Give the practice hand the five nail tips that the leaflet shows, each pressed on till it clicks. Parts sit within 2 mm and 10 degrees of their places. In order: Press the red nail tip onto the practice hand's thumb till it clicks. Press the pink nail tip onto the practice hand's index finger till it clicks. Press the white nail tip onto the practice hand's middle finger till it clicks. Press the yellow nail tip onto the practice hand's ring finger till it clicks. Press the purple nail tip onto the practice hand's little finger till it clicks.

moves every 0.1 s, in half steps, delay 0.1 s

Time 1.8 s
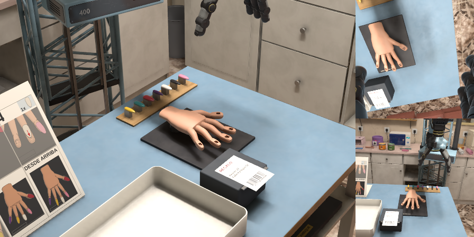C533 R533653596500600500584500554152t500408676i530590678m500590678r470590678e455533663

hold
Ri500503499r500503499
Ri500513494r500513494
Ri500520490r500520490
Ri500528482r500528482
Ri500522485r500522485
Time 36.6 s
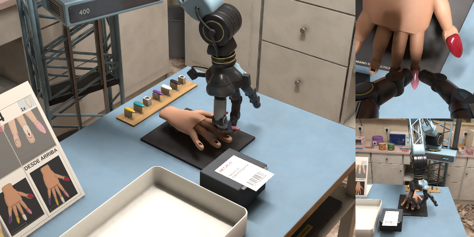C533 R533715568510599494548500588007t500485674i530612667m500516677r470612667e453568615

R500516500500500502500
R498516498512500489500t500507498i500499501m500486495r500499500
R497516495522498489500
R499516494527498496500t500508498i500498501m500485495r500499501
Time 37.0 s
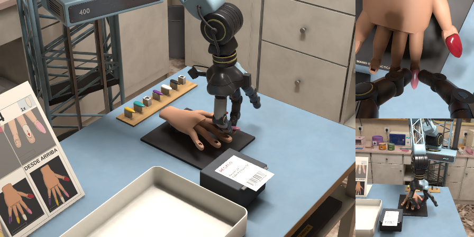C533 R533714568509599494548500588007t500484674i530612667m500515677r470611667e454568616

R501516496526498504500
R502516498521498509500
Rt500504500m500490497
R502518502506500503500t500502500i500502499m500491497r500501499
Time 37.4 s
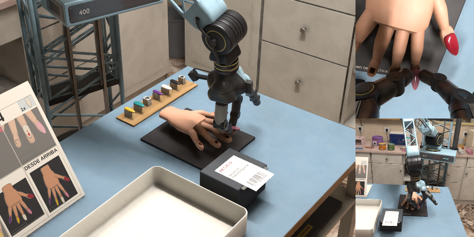C533 R533714567507599511547487587006t500486674i530610668m500516678r470611668e449576608

Ri500504498r500503498
Ri500504497m500491497r500504497
hold
R501514504498500502500r500502498
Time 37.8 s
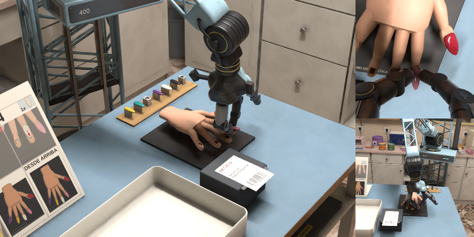C533 R533714567507599512547486587007t500486674i530614666m500517678r470613666e450577608

R501510504491500505500r500501499
R501508504487500508500
R501504506485500510500i500499501r500499501
R503504506485500510500i500498502r500498502
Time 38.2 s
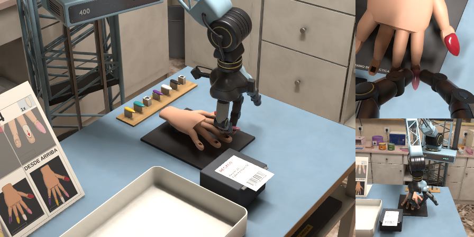C533 R533714567504600506547493588008t500486674i530615665m500517678r470615665e453574611

R503504506485500508500i500497502r500497502
R501504504489500507500i500497502m500492498r500497502
R500502502491500505500i500497502m500493498r500497502
Rt500505498
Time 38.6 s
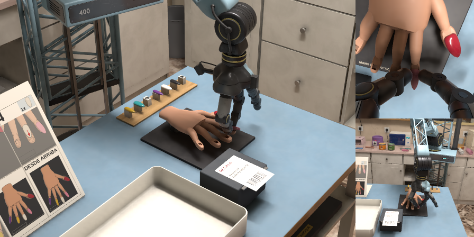C533 R533714568498600496548505588008t500484675i530612667m500515678r470612667e460570616

Ri500498501r500498501
R500504500i500498501r500498501
Ri500498501
hold
